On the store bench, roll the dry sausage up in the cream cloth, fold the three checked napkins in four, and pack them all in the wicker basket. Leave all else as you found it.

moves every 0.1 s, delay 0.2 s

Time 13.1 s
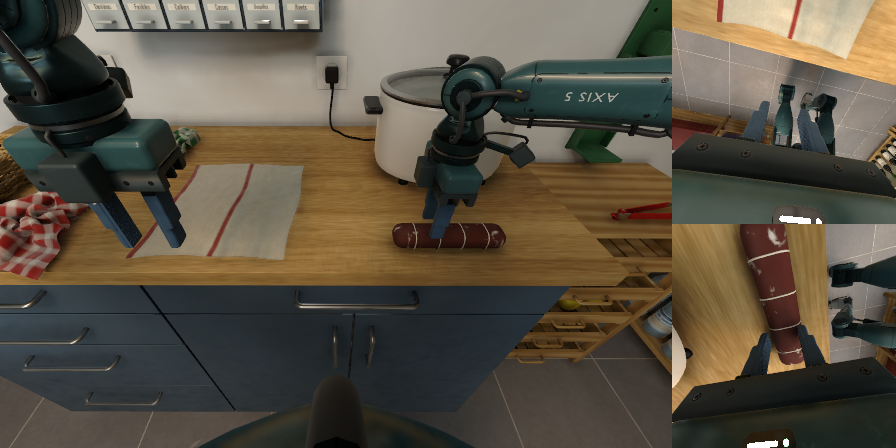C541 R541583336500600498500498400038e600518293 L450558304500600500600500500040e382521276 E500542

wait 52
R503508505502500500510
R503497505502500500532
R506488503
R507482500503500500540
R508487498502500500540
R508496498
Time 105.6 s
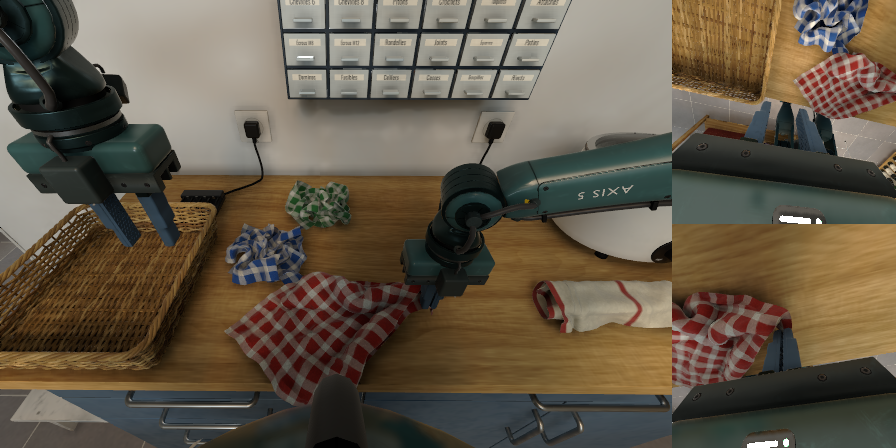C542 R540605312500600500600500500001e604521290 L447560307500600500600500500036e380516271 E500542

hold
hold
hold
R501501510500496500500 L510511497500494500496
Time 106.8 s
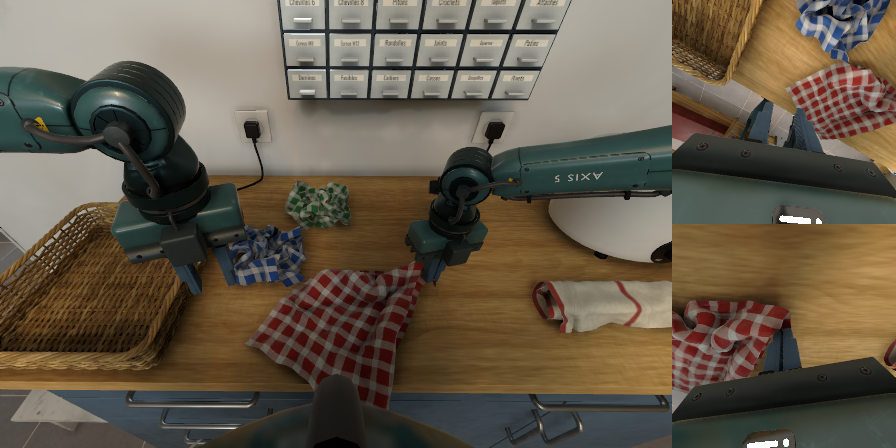C542 R543608328500600500597500525001e603524291 L463578303499600500594501535030e389516282 E500542

R501502524 L529518496500485500500
R501502524 L530519497500484500500
R502501523 L528517497500485499500
R502501514 L517511498500491499500
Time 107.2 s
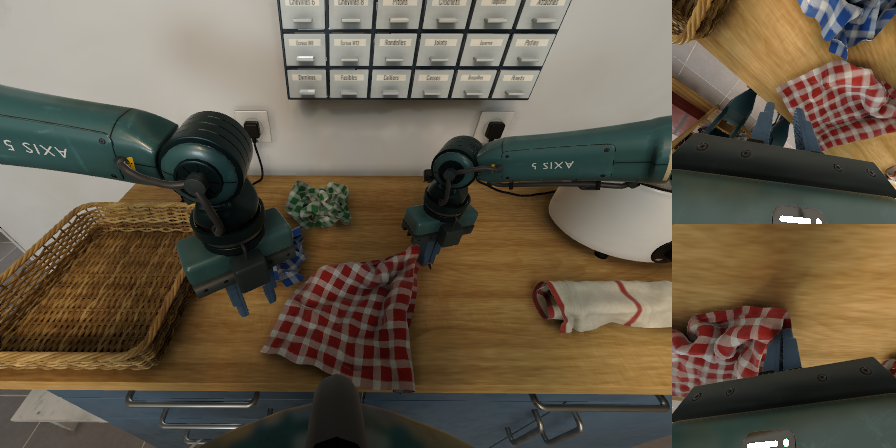C542 R544608339500600500597500526001e599526295 L476586301499600500583500555027e400515292 E500542

hold
L500500500
hold
hold
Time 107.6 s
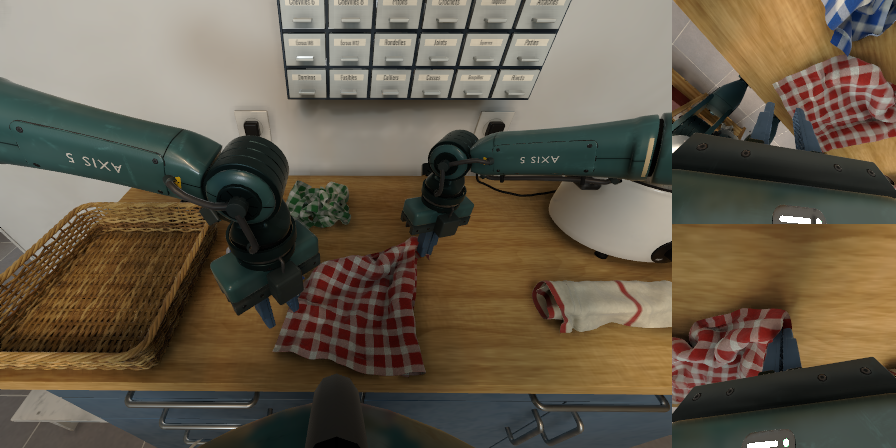C542 R545609344500600500597500526001e597528297 L482590300500600500577500564027e408516297 E500542

R500500500500500500510
R499500500500500500508
hold
R500500500500500500497
hold
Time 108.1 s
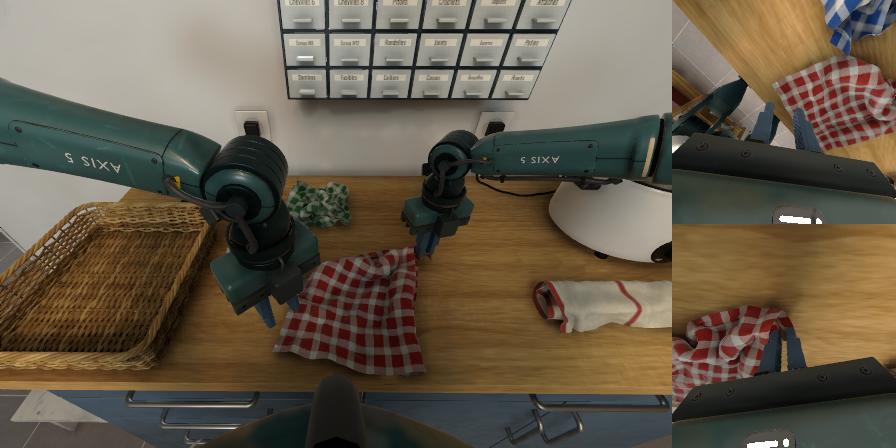C542 R545609344500600500597500526010e597528297 L482590300500600500577500564027e408516297 E500542

R500500500500500500505
hold
hold
R500501500500500500509
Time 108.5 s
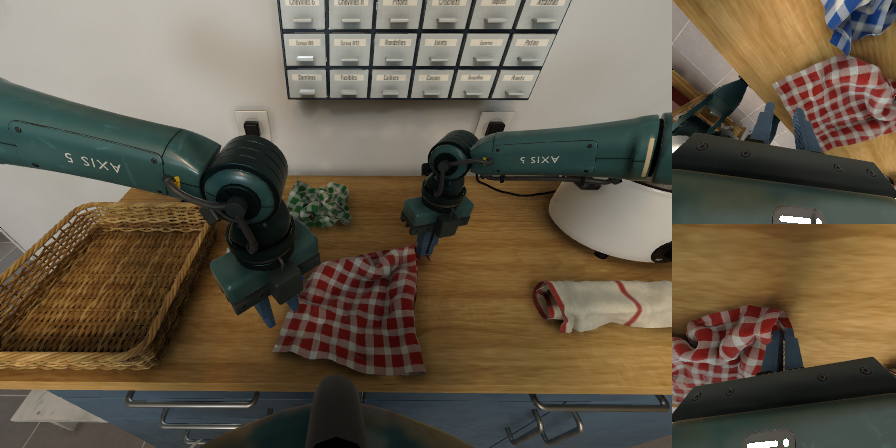C542 R545609344500600500597500526008e597528297 L482590300500600500577500564027e408516297 E500542

hold
R500500500500500500508
R501499499
R501497498 L500502500500501500500
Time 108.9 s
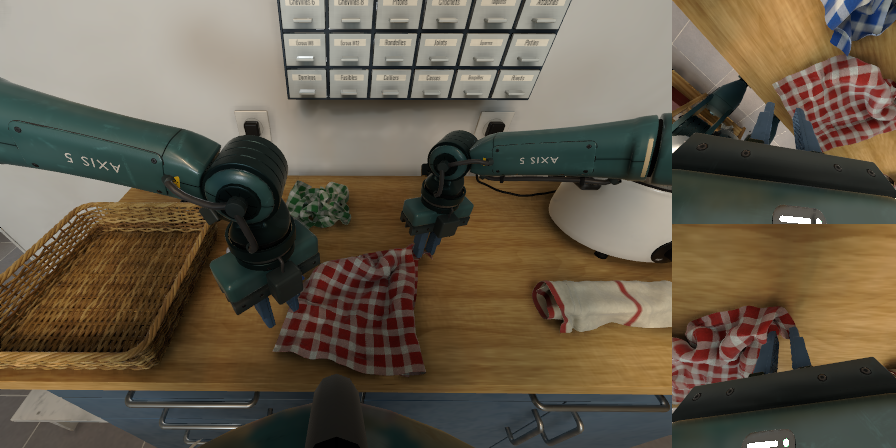C542 R545609344500600500597500526017e597528297 L482590300500600500577500564027e408516297 E500542

R502493496 L500504500500506500500e503500501
R502489494 L499505500500511500500e501499500
R503486492e506489494 L499506500500513500500e500503501
R504485490 L499507500500514500500
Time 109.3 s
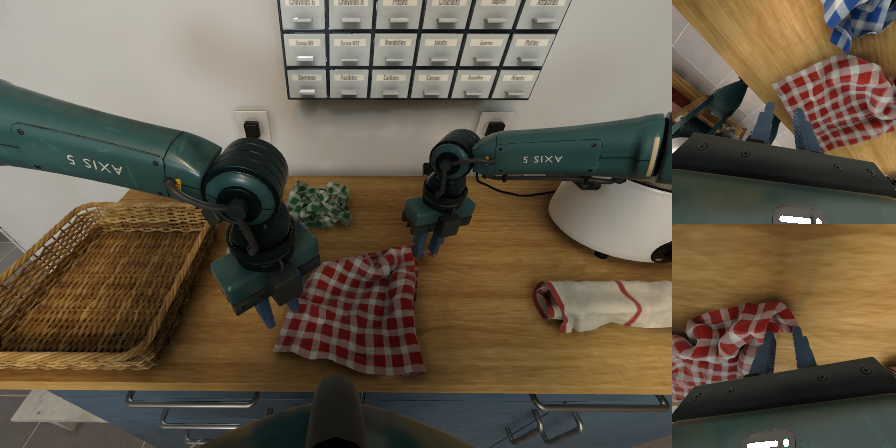C542 R545608343500600500597500526024e598527296 L482591300500600500579500561027e408516297 E500542

R502486487 L499507500500514500500
R500489484 L499508500500514500500
R496492479499503500500 L499507499500513500500
R492496473499506500500 L499507500500513500500
